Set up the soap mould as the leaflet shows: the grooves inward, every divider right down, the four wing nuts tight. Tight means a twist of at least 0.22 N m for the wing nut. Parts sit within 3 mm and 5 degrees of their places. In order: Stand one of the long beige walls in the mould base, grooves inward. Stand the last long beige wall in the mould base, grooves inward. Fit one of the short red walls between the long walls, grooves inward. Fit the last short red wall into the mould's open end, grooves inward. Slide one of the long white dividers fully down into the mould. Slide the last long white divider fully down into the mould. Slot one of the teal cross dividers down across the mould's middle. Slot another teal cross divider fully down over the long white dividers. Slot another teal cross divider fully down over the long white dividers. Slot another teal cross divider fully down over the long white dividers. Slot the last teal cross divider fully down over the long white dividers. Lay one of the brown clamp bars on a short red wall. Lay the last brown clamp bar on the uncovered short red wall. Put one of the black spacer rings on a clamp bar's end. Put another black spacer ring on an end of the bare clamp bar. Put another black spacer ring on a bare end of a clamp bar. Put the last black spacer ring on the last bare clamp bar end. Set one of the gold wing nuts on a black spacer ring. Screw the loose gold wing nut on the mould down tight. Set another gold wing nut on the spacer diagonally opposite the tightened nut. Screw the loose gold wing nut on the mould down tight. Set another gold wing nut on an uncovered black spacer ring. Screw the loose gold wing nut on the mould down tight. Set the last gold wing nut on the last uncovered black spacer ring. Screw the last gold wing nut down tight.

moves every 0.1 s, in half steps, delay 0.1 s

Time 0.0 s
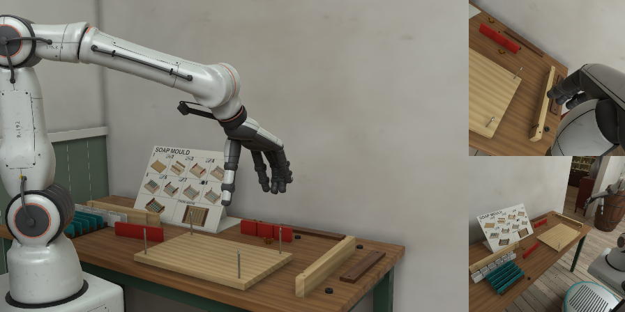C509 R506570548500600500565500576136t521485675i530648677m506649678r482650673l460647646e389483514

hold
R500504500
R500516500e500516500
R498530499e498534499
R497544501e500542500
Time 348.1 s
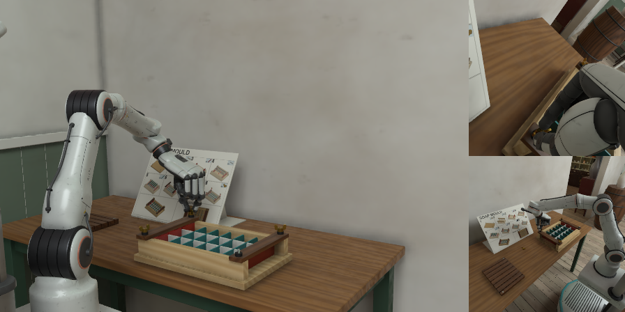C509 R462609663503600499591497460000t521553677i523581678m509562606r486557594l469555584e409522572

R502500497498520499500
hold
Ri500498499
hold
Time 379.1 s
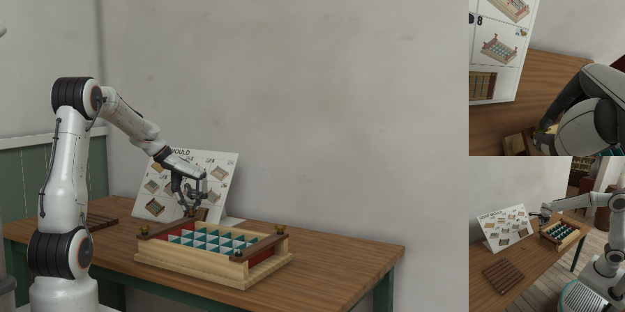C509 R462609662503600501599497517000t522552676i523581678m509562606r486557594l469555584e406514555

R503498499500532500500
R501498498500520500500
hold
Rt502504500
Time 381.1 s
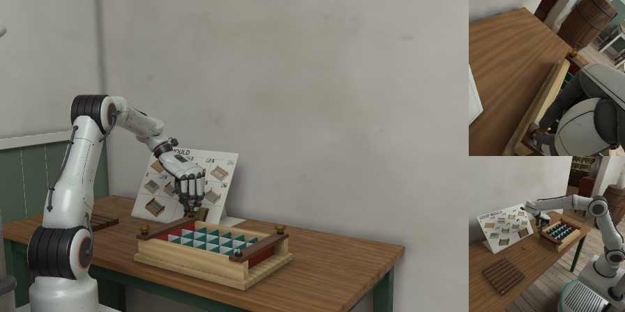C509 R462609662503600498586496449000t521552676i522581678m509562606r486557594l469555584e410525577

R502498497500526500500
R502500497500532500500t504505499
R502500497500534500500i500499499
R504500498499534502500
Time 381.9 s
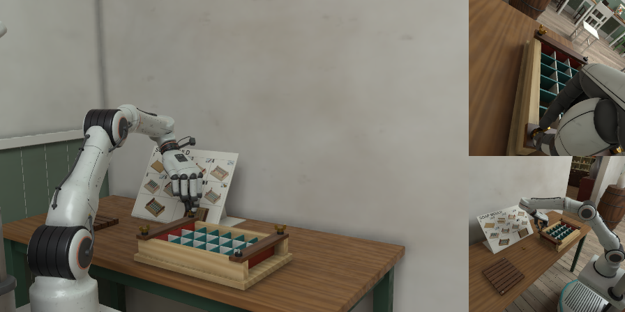C509 R462609663502600497555497417000t521552677i523582678m509562606r486557594l469555584e414535588

hold
hold
R503500495499484502500t505505499
R502498497499468502500
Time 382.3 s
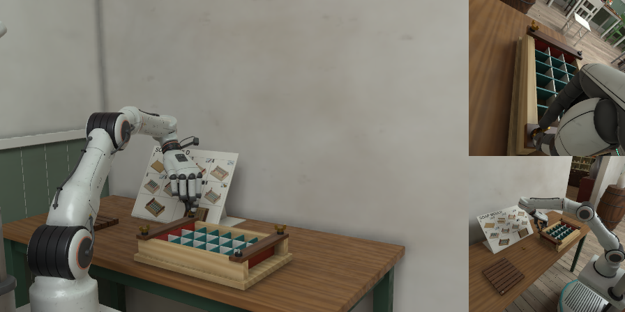C509 R462610663502600497552497415000t521552677i523582678m509562606r486557594l469555584e415537590

R502498497500464500500
R502496497501464498500
R502492497503468499500
R502488497503472499500t502504499
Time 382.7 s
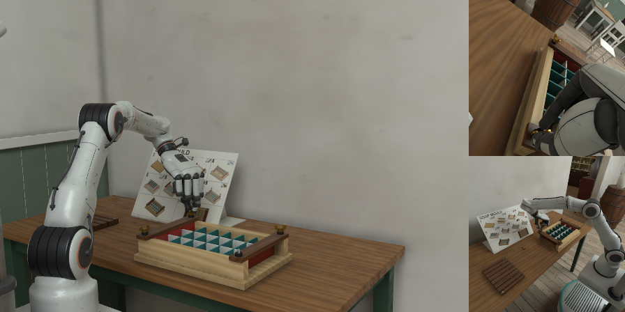C509 R462609662502600497575497434000t523552677i523581678m509562606r486557594l469555584e412529582

R502478497501480498500
R499470497501486498500t501504499i500501501
R499478497500480500500t500502499
R499490497500472500500t498497500
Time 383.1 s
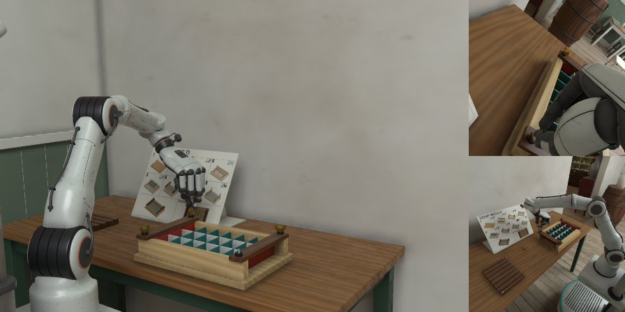C509 R462605662503600498583497444000t524556676i523581678m509562606r486557594l469555584e410526578

R499498497500466500500t497496501
R499498497501464498500
R500496496501462498500
R499496497502462501500
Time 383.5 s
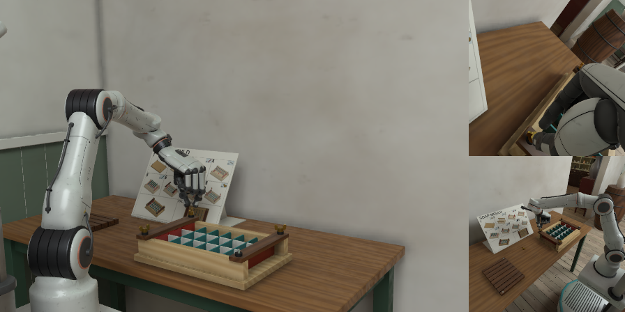C509 R462605662503600498594496467000t522552677i523582679m509562606r486557594l469555584e408521571

R499496497502462501500
R500498496501464498500
R499498494503464499500
R500496496502462501500
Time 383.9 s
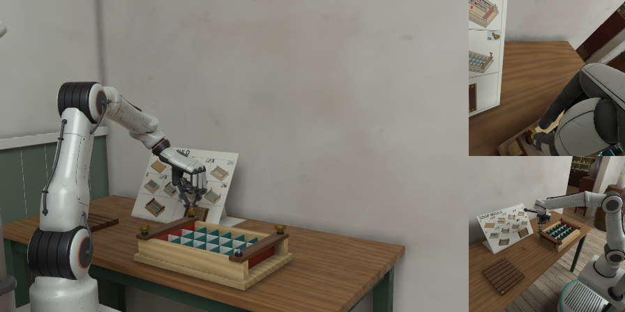C509 R462605662504600499600496499000t522552677i523582679m509562606r486557594l469555584e407516560

R500496496502462501500
R499498497503464499500
R499498497503464499500
R500496496502462501500
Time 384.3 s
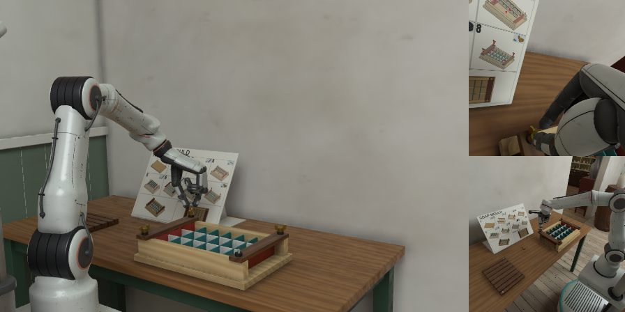C509 R462605662503600500597497524000t522552677i523582679m509562606r486557594l469555584e406513554

R500496496502462501500
R502498497502464501500
R502498497502464501500
R502498497503464499500
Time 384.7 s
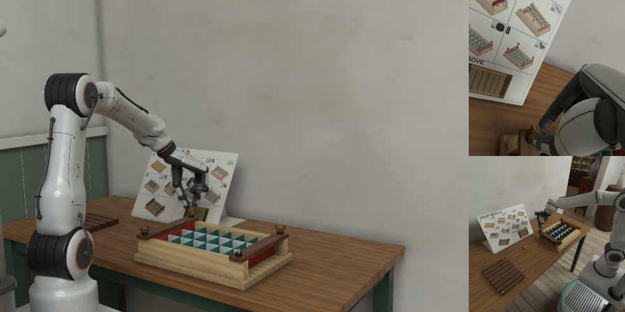C509 R462605662503600500586498551000t522552677i523582679m509562606r486557594l469555584e406512547

R500496496503464499500
R500498496502464501500
R501498498501462503500
R501498498502462501500
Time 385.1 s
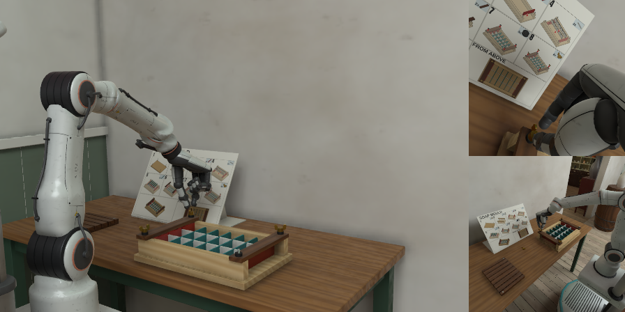C509 R462605662503600501568497573000t522552677i523582679m509562606r486557594l469555584e405511542

R501496498502464501500
R502498497502464501500
R502498497502464501500
R501498498502462501500
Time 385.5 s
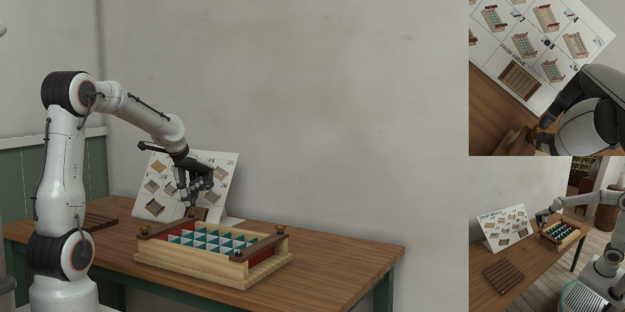C509 R462605662502600502545497589000t522552677i523582679m509562606r486557594l469555584e406510541

R501498498501462503500
R501498498501462503500
R501498498501462503500
R500498500501462503500
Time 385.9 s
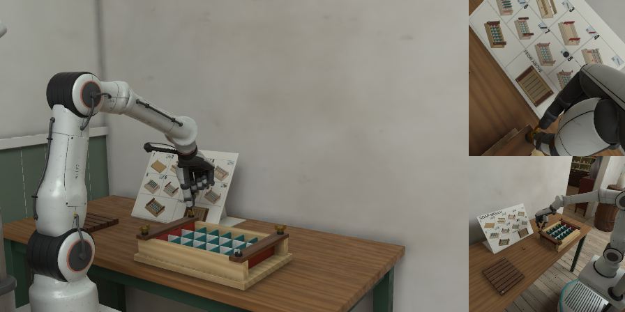C509 R462605662502600502517498599000t522552677i523582679m509562606r486557594l469555584e409511542

R501498498501462503500
R499498497501464503500
R499498497501464503500
R501498498501462503500
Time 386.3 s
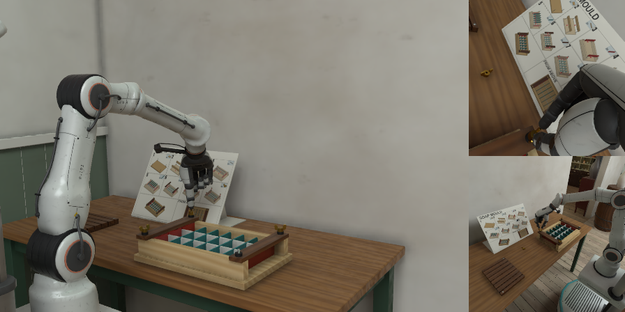C509 R462605662501600503488497599000t522552677i523582679m509562606r486557594l469555584e413512546

R500498500501462503500
R500498500501464503500
R499500497499464502500
R499500497499462502500
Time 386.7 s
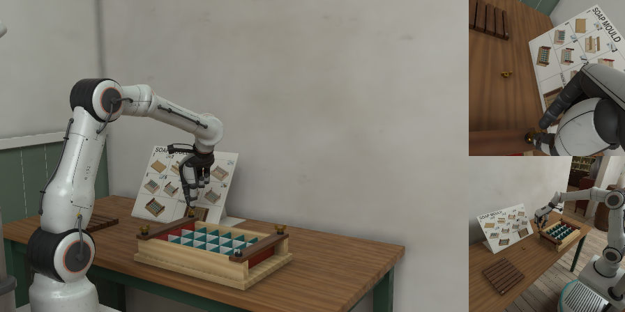C509 R462605662499600503461497592000t522552677i523582679m509562606r486557594l469555584e419515552

R498498499499462502500
R501498498498462503500
R501498498498464503500
R501500498499464502500
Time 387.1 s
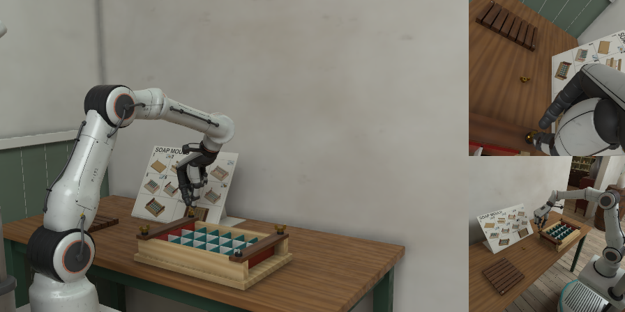C509 R462604662498600503436497577000t522552677i523582679m509562606r486557594l469555584e425519558

R499500497499462502500
R498500499499464502500
R500500500499466502500
R499498497497470501500
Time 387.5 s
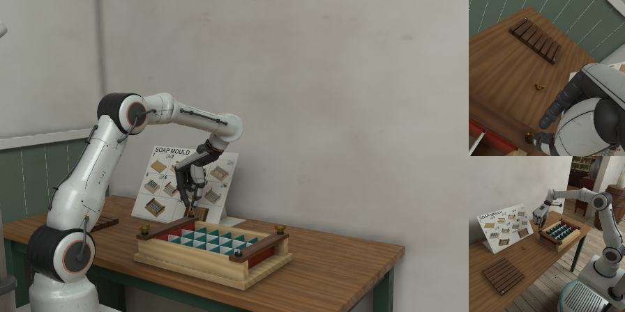C509 R462605662497600503417496556000t522552677i523582679m509562606r486557594l469555584e430524565

R499500497497476501500
R498502499497484501500
hold
R499500497499498502500
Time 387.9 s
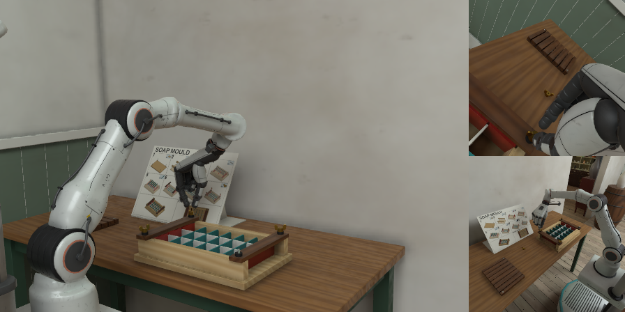C509 R462605662497600502409497542000t522552677i523582679m509562606r486557594l469555584e434528570

hold
hold
R500506500
R498514499
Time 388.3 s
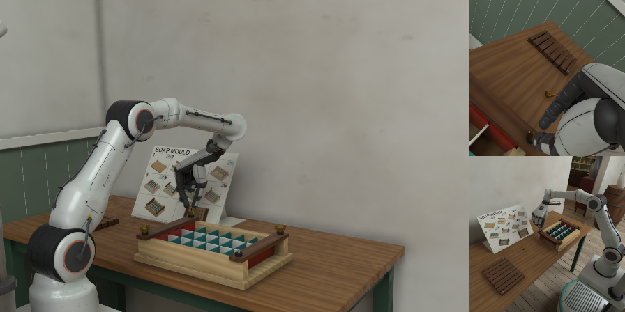C509 R462605662496600501409496542000t522552677i523582679m509562606r486557594l469555584e434529571

R499516497500504500500
R499512497500508500500
R501508498501520498500
R499504497501532498500
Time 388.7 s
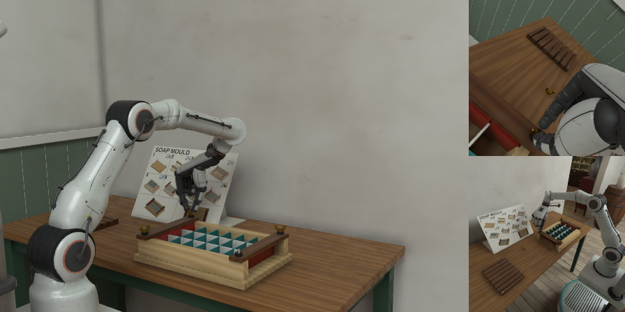C509 R462609663496600501411496546000t522552677i523582679m509562606r486557594l469555584e434529571

R499500497500536500500
R499500497502538501500
R499498497503538499500
R499498497501538498500i500499499
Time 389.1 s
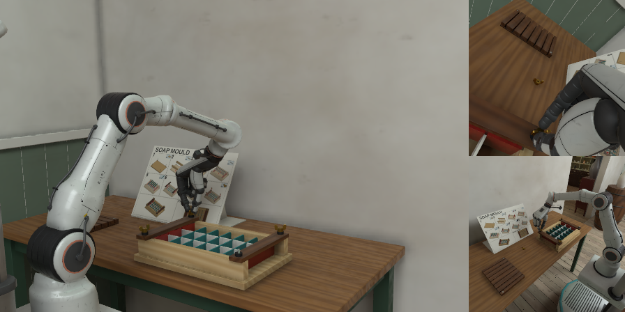C509 R462609663496600501427496569000t521552677i523582679m509562606r486557594l469555584e430524565

R499498497501538498500
R499498497503538499500
R498498496504538498500
R497498498501538498500
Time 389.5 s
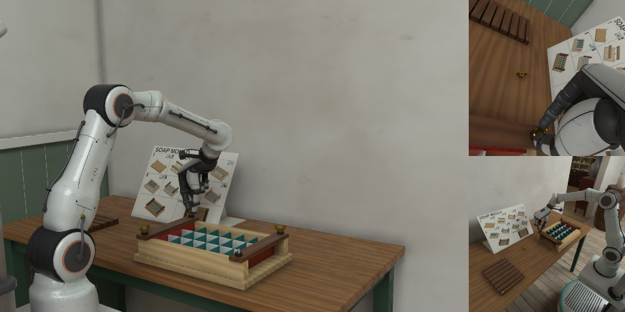C509 R462609663497600502450497586000t520551677i523582678m509562606r486557594l469555584e425518558

R498498499501538498500
R499498497501536498500t504502500
R499498497501536498500
R498498499501538498500t505503499i499499500
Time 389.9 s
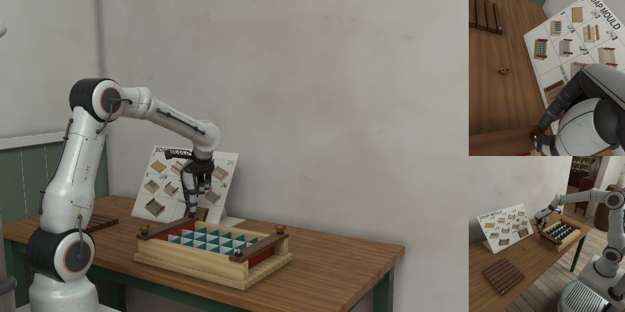C509 R462609663498600502479497598001t519550677i523582678m509562606r486557594l469555584e417514551

R498498499501538498500
R499498497502538497500t506504499
R501498498502538497500t507505499
R500500500501538498500i500498500
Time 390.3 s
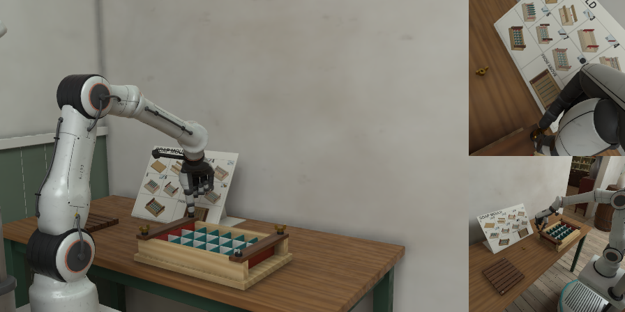C509 R462610663499600503504497600001t519550677i522582678m509562606r486557594l469555584e413512547

R500500500498538499500
R499500497498538499500t508506499
R499500497499536497500
R498500499499536497500t509507499
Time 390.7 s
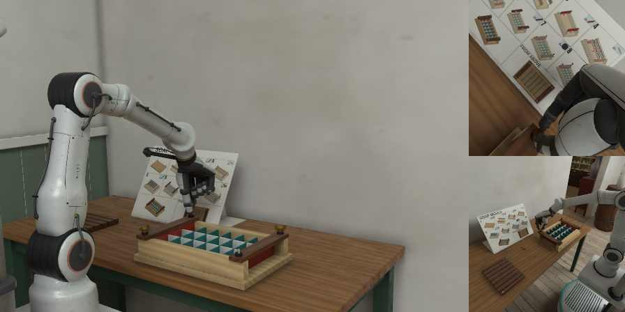C509 R462610663500600503532498595001t519550677i523582679m509562606r486557594l469555584e409511543

R498500499499536497500i499498499
R498500499500538500500t510508499
R500500500500538500500t511508499
R500500500498538499500t513509498
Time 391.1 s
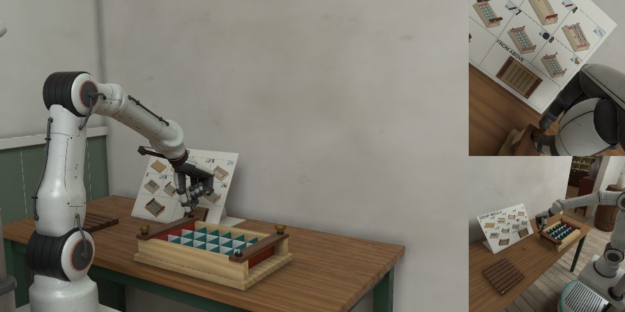C509 R462610662501600503557497582001t518550677i522582679m509562606r486557594l469555584e407511542

R500500500497538498500i500498499
R500500500499538497500t514509497
R500500500499540497500t515510497
R500500500498540499500i499497499
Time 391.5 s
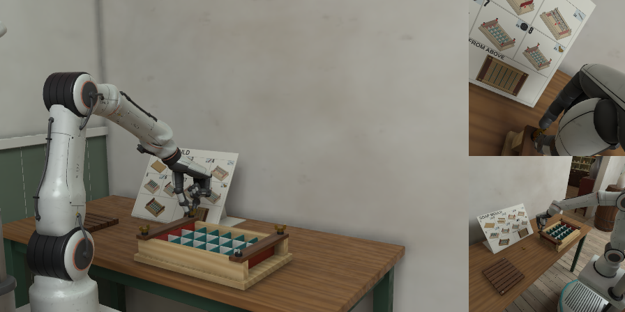C509 R462610662502600502577497564001t518550677i523582678m509562606r486557594l469555584e406511544

R502498501498532499500t516511498
R502498501498526499500t517511497
R500498500498516499500t518512497
Rt519512497
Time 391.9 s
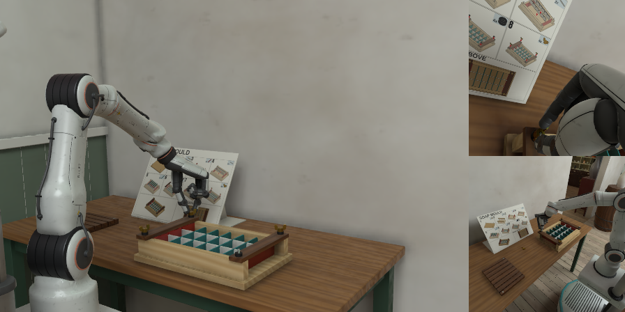C509 R462610663503600501588497547001t517549677i523582678m509562606r486557594l469555584e406512548

Rt519513497i499496499
R500498500500504500500t520513496
Rt521514496
hold
